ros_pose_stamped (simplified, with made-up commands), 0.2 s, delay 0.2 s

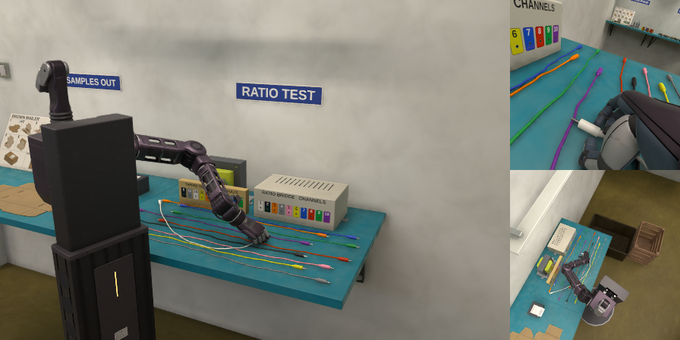R -320 -489 -3, 10 -43 -90, -97 -23 0, 9, tips 15 24 90, 15 54 91, 6 36 62, -8 34 55, -18 33 50. Base. Camera -1280 645 724, 62 -72 -30, -76 -65 0
pose: {position: {x: -0.3203, y: -0.4893, z: -0.0027}, orientation: {x: 0.763, y: -0.606, z: 0.177, w: 0.139}}
gripper: {position: 0.0089}
thumb: {thumb_x: 0.0152, thumb_y: 0.0239, thumb_z: 0.0900}
index: {index_x: 0.0149, index_y: 0.0543, index_z: 0.0910}
middle: {middle_x: 0.0056, middle_y: 0.0364, middle_z: 0.0620}
ring: {ring_x: -0.0083, ring_y: 0.0343, ring_z: 0.0554}
little: {little_x: -0.0175, little_y: 0.0330, little_z: 0.0499}
base: {forward: 0.0000, left: 0.0000, turn_left: 0.000}

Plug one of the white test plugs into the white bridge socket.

pose: {position: {x: -0.3202, y: -0.4888, z: -0.0060}, orientation: {x: 0.763, y: -0.607, z: 0.177, w: 0.138}}
gripper: {position: 0.0018}
thumb: {thumb_x: 0.0143, thumb_y: 0.0289, thumb_z: 0.0910}
index: {index_x: 0.0149, index_y: 0.0483, index_z: 0.0915}
middle: {middle_x: 0.0057, middle_y: 0.0365, middle_z: 0.0615}
ring: {ring_x: -0.0084, ring_y: 0.0344, ring_z: 0.0550}
little: {little_x: -0.0178, little_y: 0.0330, little_z: 0.0497}
